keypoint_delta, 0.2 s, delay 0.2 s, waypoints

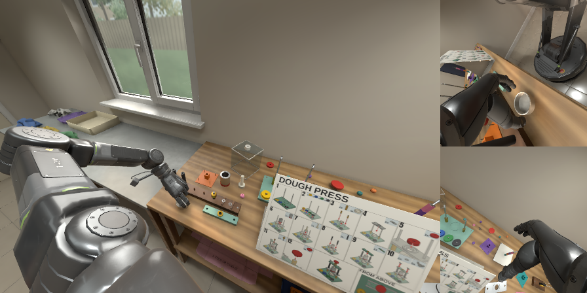R 516 145 252, 0 100 0, 42 0 91, 96, tips 15 -12 123, 21 106 124, 4 106 125, -13 107 122, -28 104 102. L -184 592 401, 16 97 16, -71 0 70, 69, tips 15 -4 124, 24 -89 125, 7 -89 125, -10 -41 66, -22 -39 60. Base. Head 40 36. Camera 643, 0 59 80, 100 0 0

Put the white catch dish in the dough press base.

R500500501500500499500500499 L502499501t500500500i500500500m500500500r500500499l500500500 B500501500 E500500
